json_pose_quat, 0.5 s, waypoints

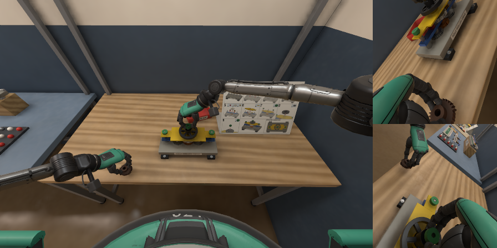R 464 -9 172, -1 -1 -100, 9 100 -1, 20, tips 14 29 124, 24 63 125, 6 64 125, -9 41 58, -21 41 52. L 310 276 63, 0 0 -100, -81 59 0, 20, tips 15 -27 124, 23 -63 126, 7 -63 125, -10 -43 56, -22 -41 51. Base. Head 0 47. Camera 90 0 605, 66 0 -75, 0 -100 0
{"right": {"position": [0.464, -0.009, 0.172], "rotation": [0.003, -0.043, -0.999, 0.006], "gripper": 0.020, "thumb": [0.014, 0.029, 0.124], "index": [0.024, 0.063, 0.125], "middle": [0.006, 0.064, 0.125], "ring": [-0.009, 0.041, 0.058], "little": [-0.021, 0.041, 0.052]}, "left": {"position": [0.310, 0.276, 0.063], "rotation": [0.002, -0.454, 0.891, 0.001], "gripper": 0.020, "thumb": [0.015, -0.027, 0.124], "index": [0.023, -0.063, 0.126], "middle": [0.007, -0.063, 0.125], "ring": [-0.010, -0.043, 0.056], "little": [-0.022, -0.041, 0.051]}, "base": [0.000, 0.000, 0.000], "head": [0.001, 0.821]}

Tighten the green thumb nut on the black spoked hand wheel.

{"right": {"position": [0.464, -0.010, 0.172], "rotation": [0.001, -0.351, -0.936, 0.006], "gripper": 0.005, "thumb": [0.016, 0.045, 0.119], "index": [0.022, 0.054, 0.122], "middle": [0.006, 0.055, 0.122], "ring": [-0.010, 0.043, 0.056], "little": [-0.021, 0.042, 0.051]}, "left": {"position": [0.310, 0.277, 0.063], "gripper": 0.005, "thumb": [0.016, -0.041, 0.121], "index": [0.022, -0.057, 0.124], "middle": [0.007, -0.055, 0.122]}, "head": [0.001, 0.819]}
